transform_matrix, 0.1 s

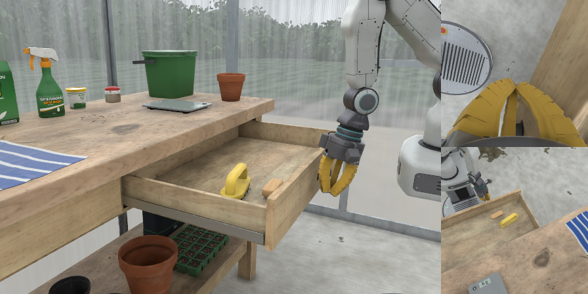R 320 181 35, 19 13 -97, 77 60 22, 1. Camera 144 1074 411, 47 -84 -28, -87 -49 1
matrix: -0.610 0.770 0.186 0.320 0.792 0.597 0.127 0.181 -0.013 0.225 -0.974 0.035; gripper: 0.001

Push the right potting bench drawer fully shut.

matrix: -0.596 0.775 0.211 0.330 0.803 0.581 0.135 0.181 -0.018 0.250 -0.968 0.036
